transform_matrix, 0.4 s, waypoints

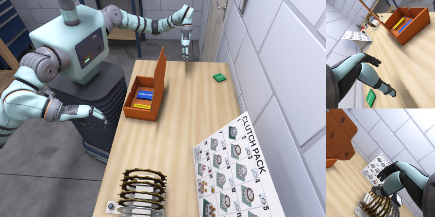R 422 -360 268, 33 17 -93, 83 42 37, 26, tips 13 20 104, 18 59 105, 4 59 105. L 487 288 140, 5 4 -100, -41 91 2, 79, tips 12 7 104, 18 -85 105, 4 -85 106. Base. Camera 751 -576 745, -27 58 -77, 91 41 -1
right matrix: -0.450 0.831 0.328 0.422 0.893 0.419 0.165 -0.360 0.000 0.367 -0.930 0.268; gripper: 0.026; thumb: 0.013 0.020 0.104; index: 0.018 0.059 0.105; middle: 0.004 0.059 0.105
left matrix: -0.912 -0.407 0.052 0.487 -0.405 0.913 0.041 0.288 -0.064 0.016 -0.998 0.140; gripper: 0.079; thumb: 0.012 0.007 0.104; index: 0.018 -0.085 0.105; middle: 0.004 -0.085 0.106
base: 0.000 0.000 0.000

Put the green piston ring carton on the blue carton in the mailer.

right matrix: -0.450 0.831 0.328 0.421 0.893 0.419 0.165 -0.360 0.000 0.367 -0.930 0.268; thumb: 0.012 0.020 0.105; middle: 0.003 0.059 0.105
left matrix: -0.746 -0.651 0.137 0.632 -0.638 0.759 0.132 0.308 -0.190 0.011 -0.982 0.138; thumb: 0.012 0.007 0.105; index: 0.018 -0.085 0.106
